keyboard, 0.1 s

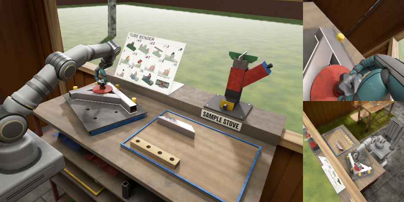R -254 480 1068, 8 99 -6, -80 11 60, 42, tips 12 12 104, 18 67 105, 3 67 105. Base. Camera 604, 2 48 88, 100 -4 0

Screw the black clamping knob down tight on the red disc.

> e10 x15 thumb 0 1 0
